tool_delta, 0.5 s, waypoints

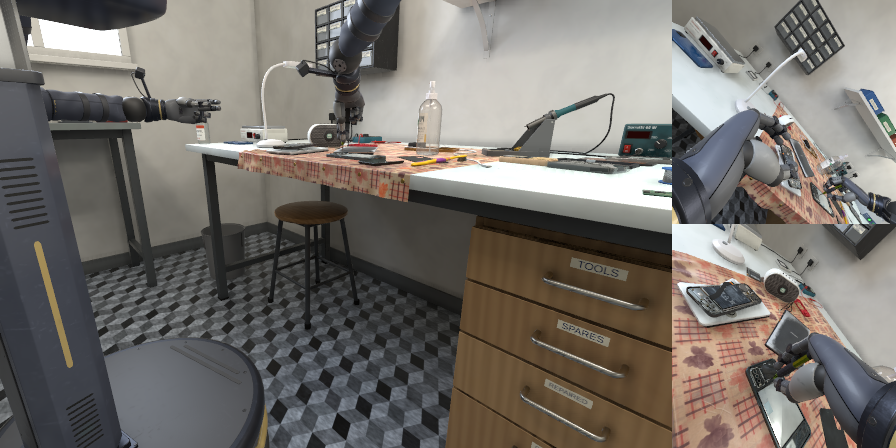R 19 38 958, 1 99 15, 11 -15 98, 8, tips 14 35 124, 25 60 125, 6 58 125, -10 43 56, -22 42 51. L -382 -48 1110, 97 0 -24, -24 0 -97, 35, tips 15 -22 124, 24 -72 125, 6 -72 125, -10 -40 66, -22 -39 59. Base. Camera 856, 0 29 96, 100 0 0

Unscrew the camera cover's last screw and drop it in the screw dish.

R503499504499488580515t501493500i499506500m500508501r500498506l501496506 L500499500500500500499t500500500i500500500m500500500r500500500l500500499 B500500500
